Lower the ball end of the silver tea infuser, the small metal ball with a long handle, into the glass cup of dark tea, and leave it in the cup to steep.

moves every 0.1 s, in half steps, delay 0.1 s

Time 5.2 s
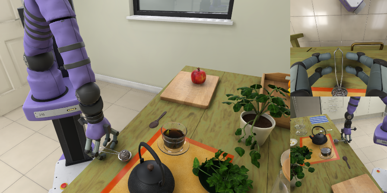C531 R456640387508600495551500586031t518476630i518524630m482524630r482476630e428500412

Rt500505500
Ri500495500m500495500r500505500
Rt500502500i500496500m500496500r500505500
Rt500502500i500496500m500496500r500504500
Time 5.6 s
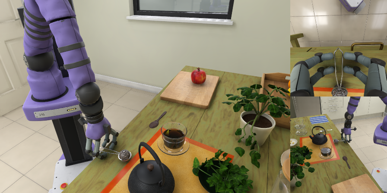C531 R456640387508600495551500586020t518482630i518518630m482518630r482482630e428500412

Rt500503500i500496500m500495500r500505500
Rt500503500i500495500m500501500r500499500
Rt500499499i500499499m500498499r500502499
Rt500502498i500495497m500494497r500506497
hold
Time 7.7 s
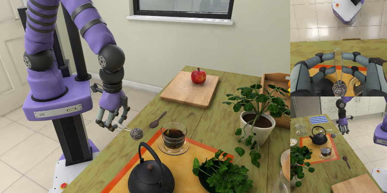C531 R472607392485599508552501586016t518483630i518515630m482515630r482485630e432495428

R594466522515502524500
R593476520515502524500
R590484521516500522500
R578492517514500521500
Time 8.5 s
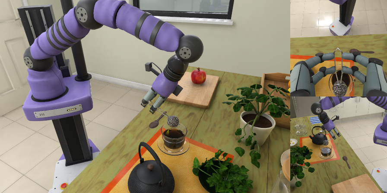C531 R502598400457587525552501585016t518483630i518515630m482515630r482485630e457524421

R503504500
hold
hold
R504512498
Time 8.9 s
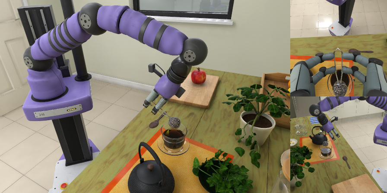C531 R503599400456586526553501585016t518483630i518515630m482515630r482485630e459527421

R506524495
R506536495500498500500
R504542498
R503540500
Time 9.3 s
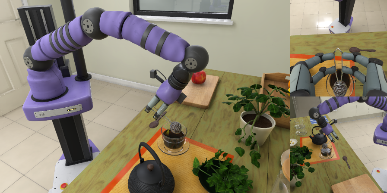C531 R504605399456586526552501585016t518483630i518515630m482515630r482485630e460530420

R501534498e506514505
R498526499
R500522500
R500518500
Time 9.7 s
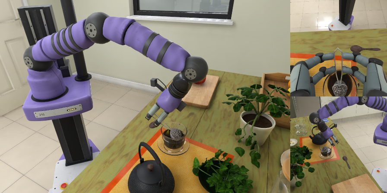C531 R505612399456586526552501585016t518483630i518515630m482515630r482485630e462534420

R500514500
hold
hold
hold
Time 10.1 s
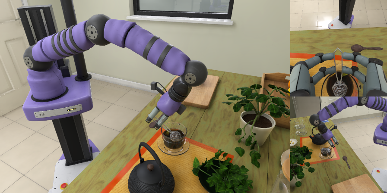C531 R505615399456586526552501585016t518483630i518515630m482515630r482485630e463535419

hold
Rt500504497i500492496m500494497r500506497
Rt500501499i500497499m500498499r500502499
Rt500499500i500501500m500501500r500499500
Rt500499500r500499500
Rt500498500i500503500m500502500r500498500
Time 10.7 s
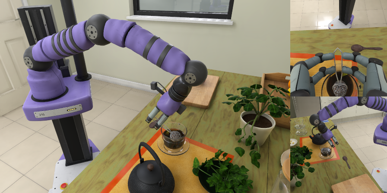C531 R505615399456586526552501585017t518483630i518515630m482515630r482484630e463535420

Rt500497500i500504500m500504500r500497500
Rt500492501i500509500m500509500r500491500
Rt500490500i500511500m500512500r500488500
Rt500492500
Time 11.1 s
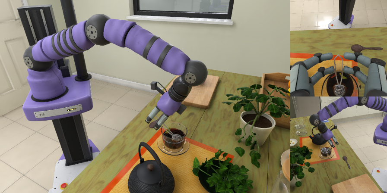C531 R505615399456586526552501585025t518479630i518520630m482520630r482481630e463535420

Rt500496500
R500498500t500499501i500502501
R504488498
R508474496500500497500
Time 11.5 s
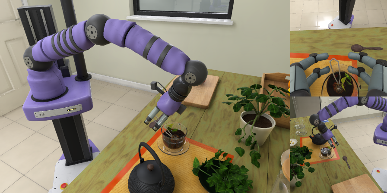C531 R505615399456586526552501585041t518471630i518528630m482529630r482471630e462535420

R505454496498500496500
R500434500494500491500
R490424507489500484500
R480420513487500477500
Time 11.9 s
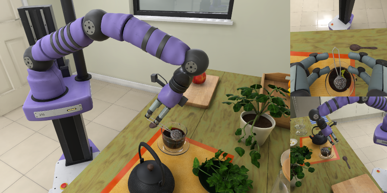C531 R506605398459588524552500585042t518471631i518529631m482529630r482471630e460529420

R472428517487500477500
R472440517489500481500
R480458513493500490500
R487474507
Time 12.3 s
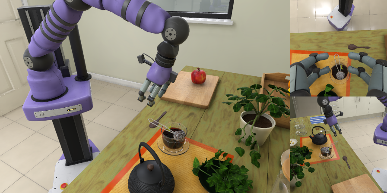C531 R501590401474595516552500585042t518471631i518529631m482529630r482471630e447507428

R492488504
hold
hold
hold
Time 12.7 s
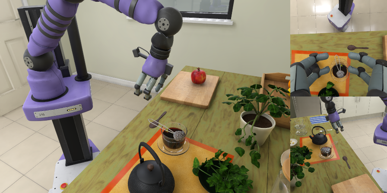C531 R499586402476596515552500585042t518471631i518529631m482529630r482471630e444503430

hold
hold
hold
hold
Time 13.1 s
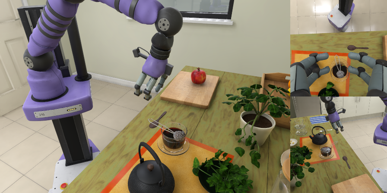C531 R499587402475596515552500585042t518471631i518529631m482529630r482471630e444503430

hold
hold
hold
hold
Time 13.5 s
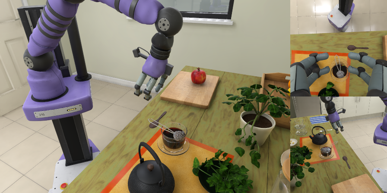C531 R499587402475596515552500585042t518471631i518529631m482529630r482471630e444503429

hold
hold
hold
hold
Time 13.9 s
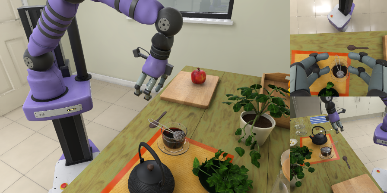C531 R499587402475596515552500585042t518471631i518529631m482529630r482471630e444503429

hold
hold
hold
hold
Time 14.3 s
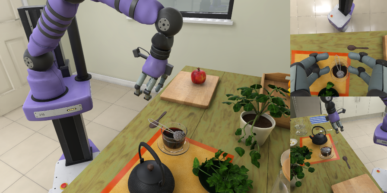C531 R499587402475596515552500585042t518471631i518529631m482529630r482471630e444503429

done
